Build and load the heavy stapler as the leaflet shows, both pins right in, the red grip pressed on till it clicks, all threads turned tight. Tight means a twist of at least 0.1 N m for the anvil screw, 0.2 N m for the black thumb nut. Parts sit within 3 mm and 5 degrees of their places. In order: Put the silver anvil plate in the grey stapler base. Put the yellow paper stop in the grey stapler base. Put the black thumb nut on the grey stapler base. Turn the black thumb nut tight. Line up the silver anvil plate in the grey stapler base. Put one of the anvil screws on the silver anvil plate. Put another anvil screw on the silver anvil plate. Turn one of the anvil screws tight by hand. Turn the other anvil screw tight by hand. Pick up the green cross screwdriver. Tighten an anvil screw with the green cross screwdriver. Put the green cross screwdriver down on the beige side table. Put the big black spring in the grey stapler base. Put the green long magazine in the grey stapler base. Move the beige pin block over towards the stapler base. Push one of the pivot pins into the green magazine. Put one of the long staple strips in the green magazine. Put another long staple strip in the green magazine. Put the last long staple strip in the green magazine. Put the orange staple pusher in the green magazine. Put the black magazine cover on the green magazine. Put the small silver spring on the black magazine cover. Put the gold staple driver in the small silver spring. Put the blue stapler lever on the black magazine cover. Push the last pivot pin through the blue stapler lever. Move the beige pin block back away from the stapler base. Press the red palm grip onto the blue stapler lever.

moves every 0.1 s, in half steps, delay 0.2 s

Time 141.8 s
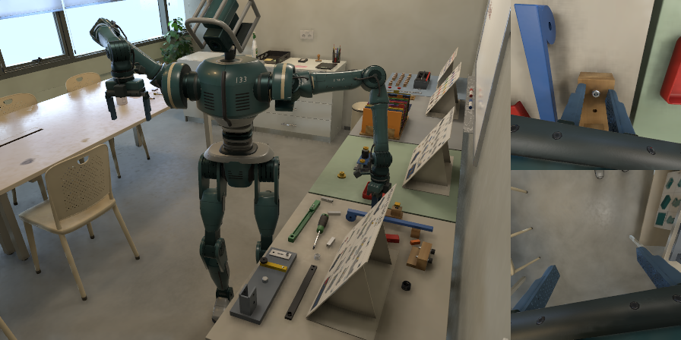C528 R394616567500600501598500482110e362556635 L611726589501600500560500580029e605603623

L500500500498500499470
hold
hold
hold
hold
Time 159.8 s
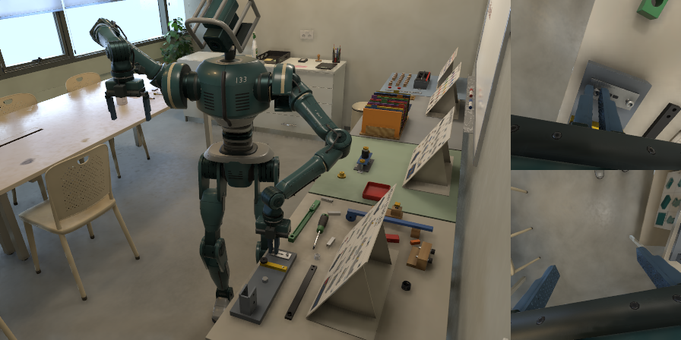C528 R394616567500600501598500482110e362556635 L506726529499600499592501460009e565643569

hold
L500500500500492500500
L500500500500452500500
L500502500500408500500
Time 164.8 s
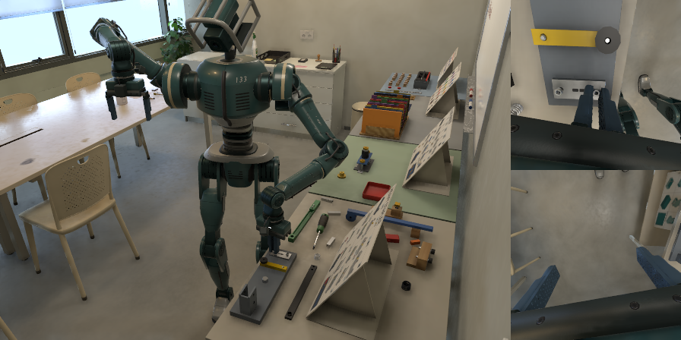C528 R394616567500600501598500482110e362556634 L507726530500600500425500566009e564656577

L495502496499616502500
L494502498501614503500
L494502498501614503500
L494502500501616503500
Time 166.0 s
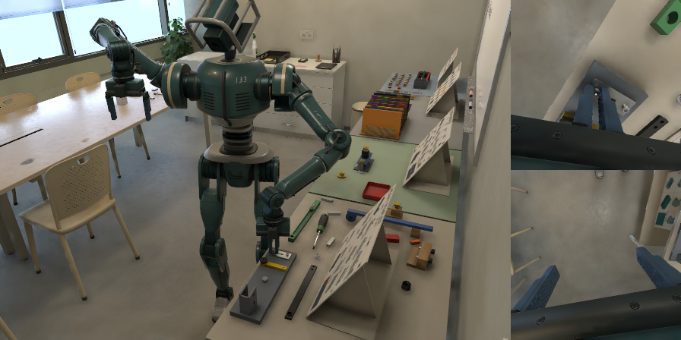C528 R394616567500600501598500482110e362556635 L506726529500600499600500492009e565644569

L500500500500522500500
L500500500
L500498500500492500500
L500498500500452500500
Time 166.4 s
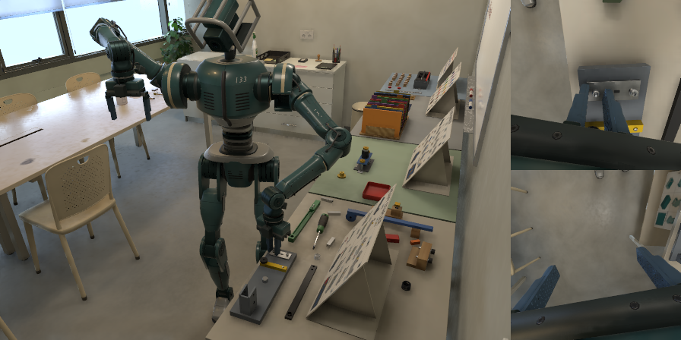C528 R394616567500600501598500482110e362556635 L506727529499600499576500435020e565642568

L500500500500408500500
L498502499500390500500
L500502500500386500500
L500500500500386500500
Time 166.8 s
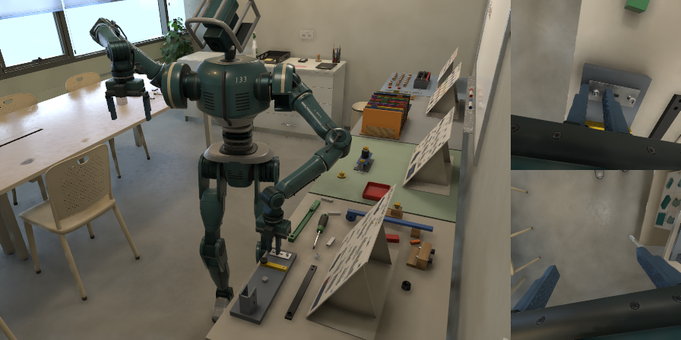C528 R394616567500600501598500482110e362556635 L506726529499600500590500456020e565643569

L500500500500386500500
L500500500500386500500
L500500500500386500500
L500500500498386499500
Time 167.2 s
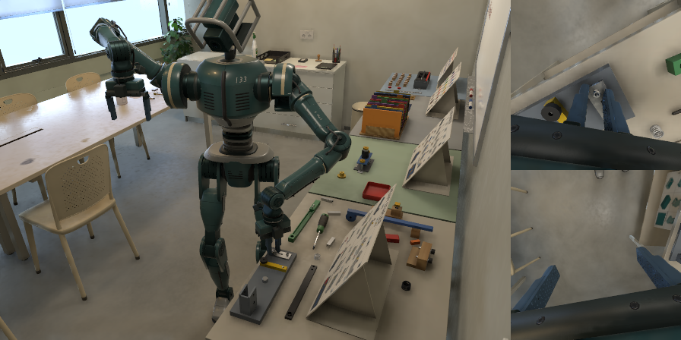C528 R394616567500600501598500482110e362556634 L506727529499600500592501540020e565647571

L501500498498386499500e498524514
L500500500500386500500
L500500500500386500500
L498500499498386499500
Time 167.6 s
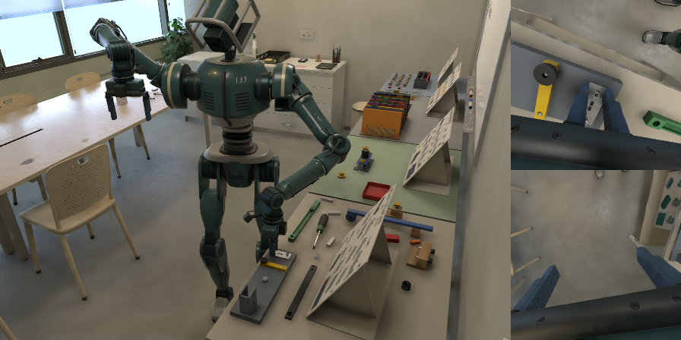C528 R394616567500600501598500482110e362556635 L506727529500600500528501596020e565651573

L498500499497386501500
L500500500500388500500
L500500500500388500500
L500500500500386500500
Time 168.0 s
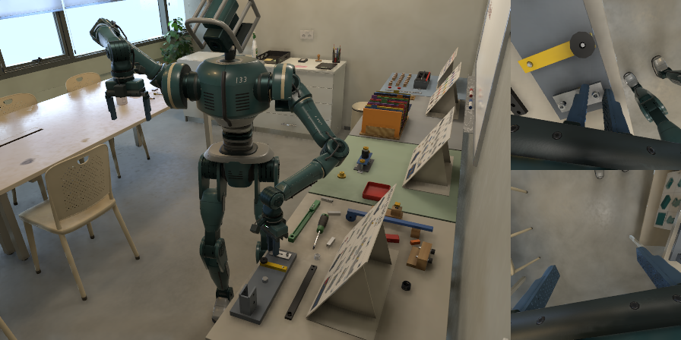C528 R394616567500600501598500482110e362556635 L506727529499600499436500577020e564655576

L500500500500386500500
L500500500500386500500
L498500499498394499500
L497500501498434499500
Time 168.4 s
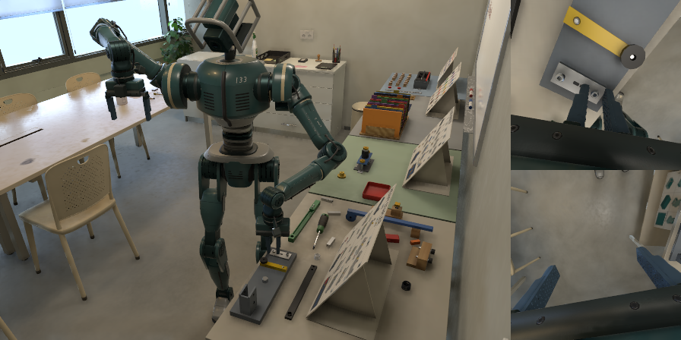C528 R394616567500600501598500482110e362556635 L506727529499600500400499501020e562660579

L500500500500478500500
hold
hold
L500500500500452500500
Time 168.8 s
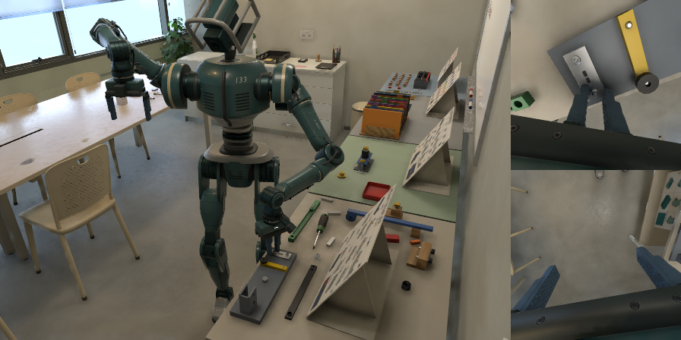C528 R394616567500600501598500482110e362556635 L506727529499600500412499452020e561663581

L499500502500404500500e485526520
L499500502500388500500
L500500500500386500500
L498500499500386500500
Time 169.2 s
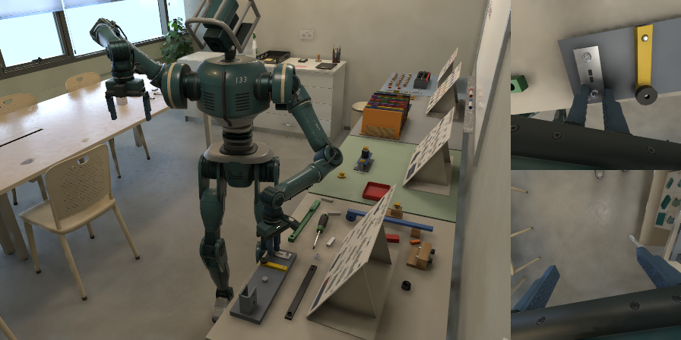C528 R394616567500600501598500482110e362556635 L506727529499600500435499424020e559665583

L500500500500394500479
L500500500498434499500
hold
L501500498500498500500
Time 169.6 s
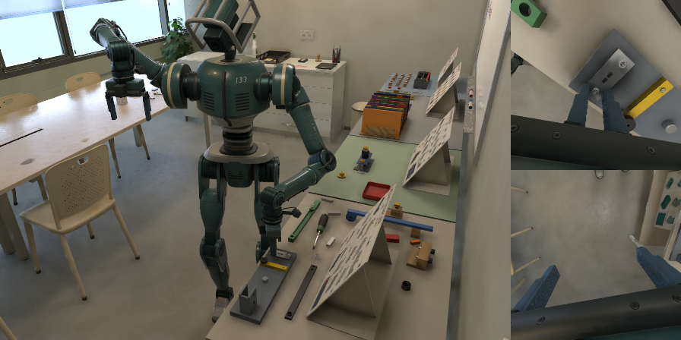C528 R394616567500600501598500482110e362556635 L506727529499600500504500400020e555671587

L501500498500508500500
L501500498500548500500
L501500498500592500500
L501500498500612500500
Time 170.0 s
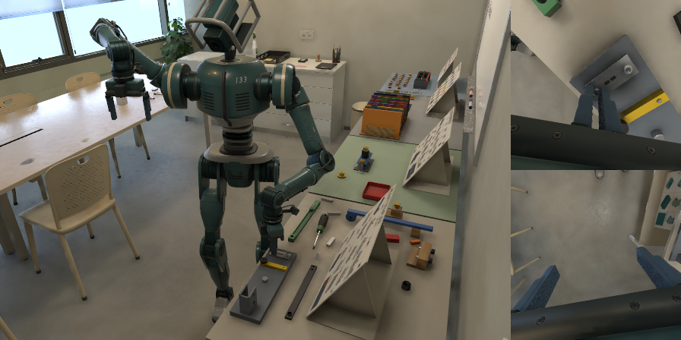C528 R394616567500600501598500482110e362556635 L506727529499600500523500403009e554671588

L501500498500614500500
L501500496498614499500
L501502496498616499500
L499502496500616500500
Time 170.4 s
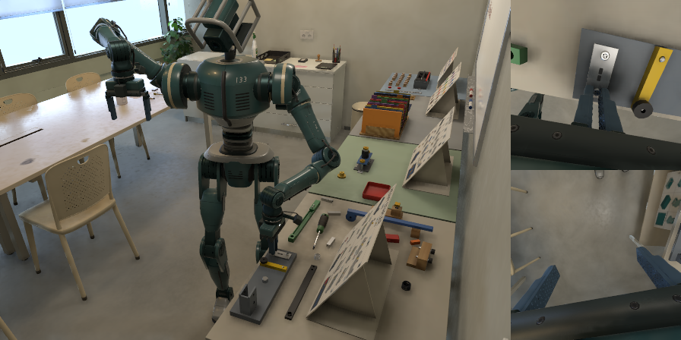C528 R394616567500600501598500482110e362556635 L506726530499600500448500415009e559666584

L499502496500614500500
L499502496497614501500
L497502495497616501500
L497502495499616502500
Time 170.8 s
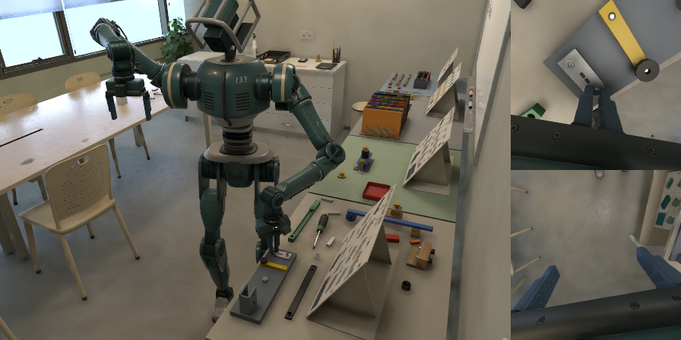C528 R394616567500600501598500482110e362556635 L507726530500600501401500485009e562660580

L497502495499616502500
L496502494499616502500
L495502496499614502500
L495502496499614502500
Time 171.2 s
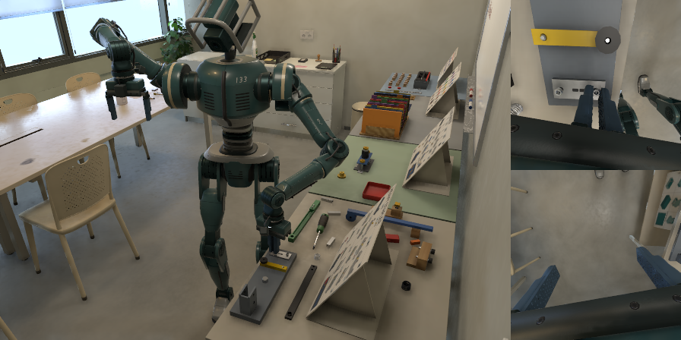C528 R394616567500600501598500482110e362556634 L507726530500600500425500566009e564655576

L494502498499616502500
L494502498499616502500
L494502500501616503500
L496502501502616501500
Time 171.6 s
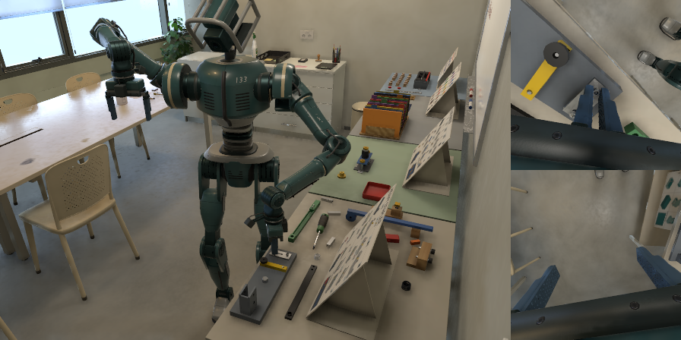C528 R394616567500600501598500482110e362556634 L507726529500600500502500600009e565651573

L496502501502616501500
L495502503502614501500
L497502503502614501500
L497502503502616501500
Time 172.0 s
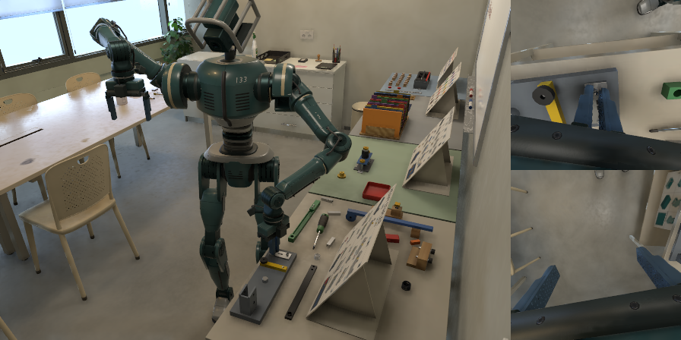C528 R394616567500600501598500482110e362556635 L507726529500600500578500563009e565647571

L499500504502616501500
L499500504502614501500
L501500504502606501512
L501500504500566500500
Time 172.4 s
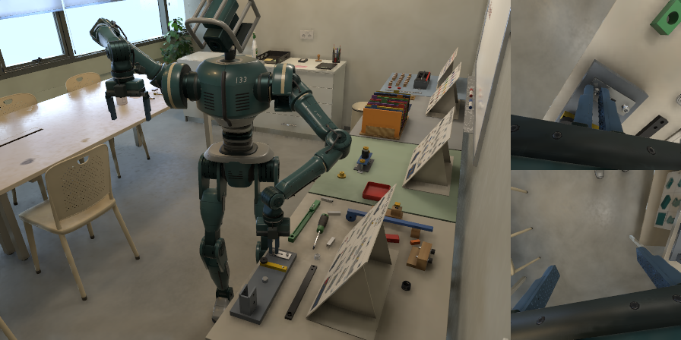C528 R394616567500600501598500482110e362556635 L506726529499600499598500481009e565644569

L501500503501522498500
hold
L500500500500492500500
L500500500500452500500
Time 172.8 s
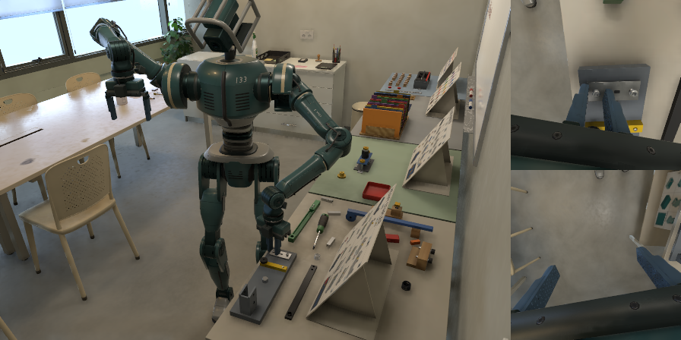C528 R394616567500600501598500482110e362556635 L506726529500600499576500435021e565642568

L500500500500408500500
L498502499499390502500
L500502500499388502500
L500500500500386500500
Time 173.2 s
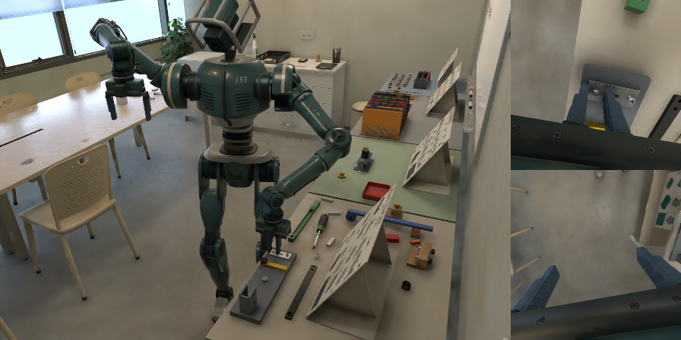C528 R394616567500600501598500482110e362556635 L506726529500600500594500467021e565643568

L500500500500386500500
L500500500500386500500
L500500500500386500500
L500500500500386500500e498522514
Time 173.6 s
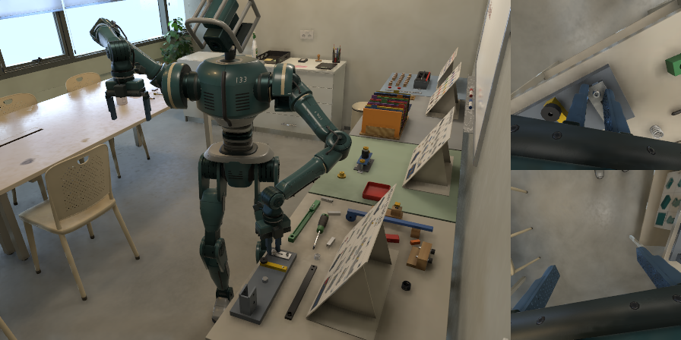C528 R394616567500600501598500482110e362556635 L506727529499600500587501550021e565647571

L500500500500386500500
L500500500498386499500
L500500500498394499500
L498500499500434500500
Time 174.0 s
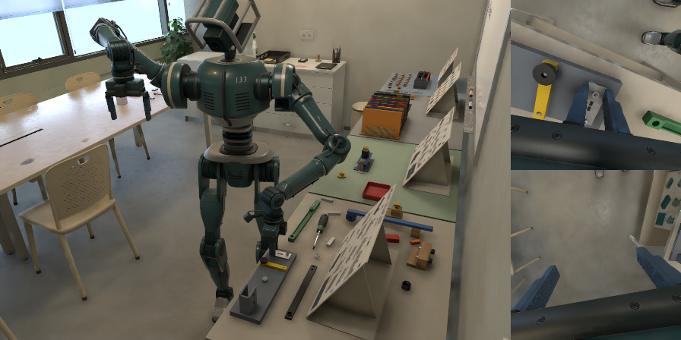C528 R394616567500600501598500482110e362556635 L506727529499600500518500598021e565651573

hold
L500500500
hold
L500500500500492500500
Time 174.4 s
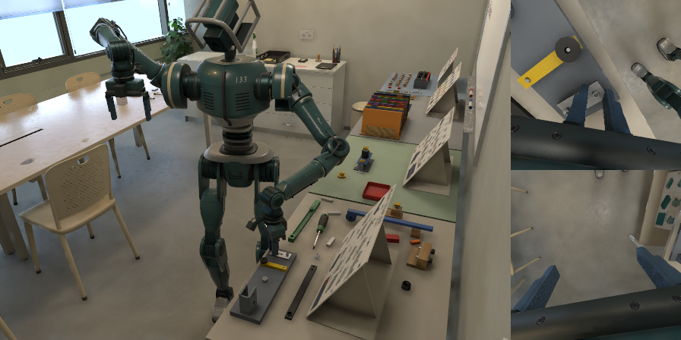C528 R394616567500600501598500482110e362556634 L506726529499600500467500594021e564653575

L500500500500452500500
L500502500500410500500
L502502501500390500500
L500500500500386500500
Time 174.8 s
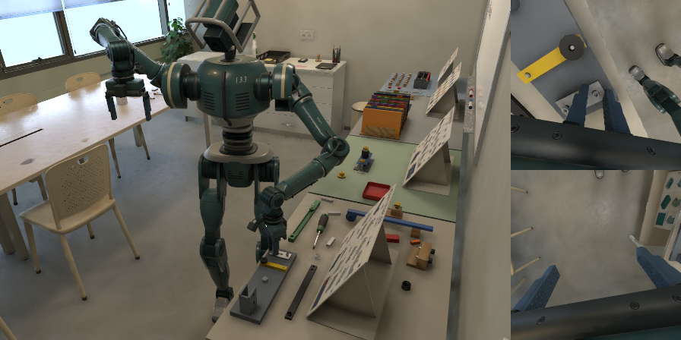C528 R394616567500600501598500482110e362556634 L506726529499600500453500588021e564654575

L500498500498386499500
L500500500498386499500
L498500499500386500500
L500500500500386500500
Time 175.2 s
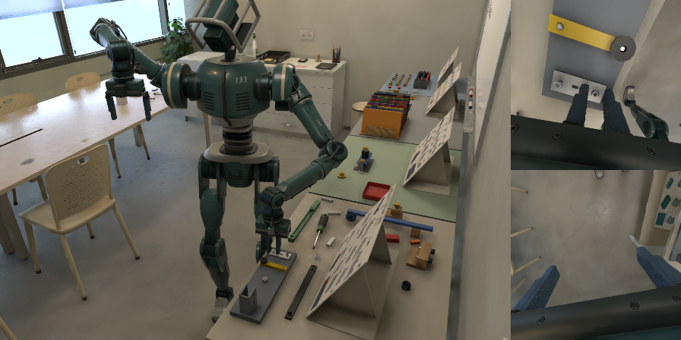C528 R394616567500600501598500482110e362556634 L507727529499600500403499523021e563658578

L500500500500386500500e487528521
L500500500500388500500
L500500500500388500500
L498500499498386499500
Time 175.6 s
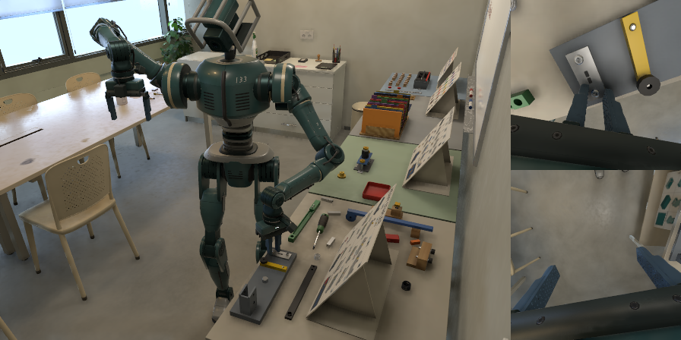C528 R394616567500600501598500482110e362556634 L507727529499600500420499440021e561663582

L498500499498386499500
L500500500500394500478
L500500500500434500500
L500500500500478500500
